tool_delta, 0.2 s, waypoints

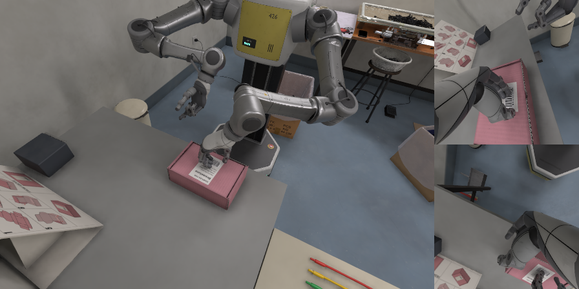R -108 545 657, -61 28 -74, 15 96 25, 26, tips 14 21 134, 16 80 136, 7 47 80, -11 44 72. L 37 594 474, 17 99 -1, 98 -17 -6, 31, tips 15 -27 135, 24 -74 135, 7 -74 135, -11 -75 132. Base. Camera 1484, 5 74 67, 100 -6 0

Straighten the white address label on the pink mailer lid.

R501501501501501500499t500500500i500500500m500499500r500500500 L500500508500500502502t500499499i501498501m499498500 B500500500
